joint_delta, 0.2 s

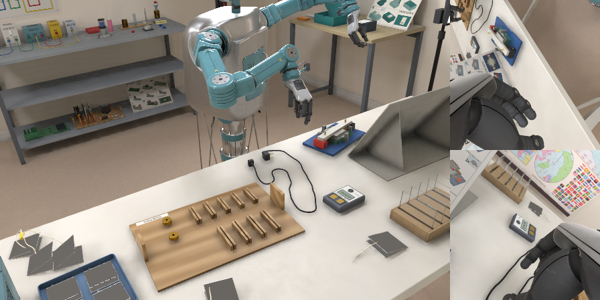R joints 73 53 -68 127 46 -113 101, 445 -278 165, 0 -1 -100, 74 -67 1, 26, tips 15 18 124, 15 74 125, 7 43 74. L joints 122 75 -105 107 102 -63 -78, 496 368 271, 61 29 -73, 0 93 36, 22, tips 15 -28 124, 24 -65 125, 7 -66 125. Torso joints 388. Base. Camera 872 -1502 785, -46 74 -50, 87 50 -6

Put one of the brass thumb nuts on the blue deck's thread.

R528603463528537539532499t500501500i500501500m500501500 L501499501500500498501499t500500500i500501500m500501500 B500500500
